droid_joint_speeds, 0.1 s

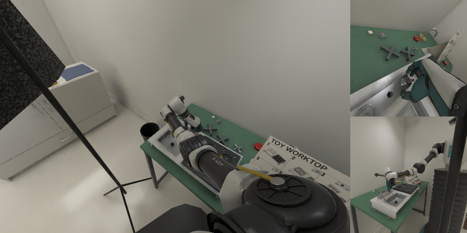R joints 44 10 40 -23 -103 120, 497 -421 910, 0 3 -100, -64 -77 -2, 50, tips 14 13 124, 24 79 125, 6 79 125, -10 41 61, -22 40 55. Torso joints 462. Base. Head -30 44. Camera 63 -45 1568, 62 -36 -70, -50 -87 0

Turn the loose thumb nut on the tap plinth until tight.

[0.00, 0.00, 0.00, 0.00, 0.00, 0.00, 0.48, 0.000, 0.000, 0.000, 0.000, 0.000, 0.000, 0.000, 0.000, 0.000, 0.000, -0.004, 0.017, 0.000, 0.000, 0.000, 0.000, 0.000, 0.000, 0.00, 0.00, 0.00]
